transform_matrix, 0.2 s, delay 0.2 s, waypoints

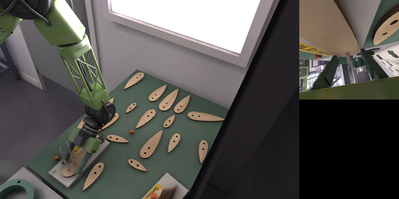R 603 -177 29, -49 -62 -62, 78 -62 0, 65. Camera 814 -639 827, 11 71 -70, 99 -11 4
matrix: 0.385 0.784 -0.488 0.603 0.483 -0.621 -0.617 -0.177 -0.787 0.002 -0.617 0.029; gripper: 0.065

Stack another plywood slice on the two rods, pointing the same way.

matrix: 0.390 0.782 -0.486 0.657 0.480 -0.623 -0.618 -0.131 -0.786 0.007 -0.618 0.050
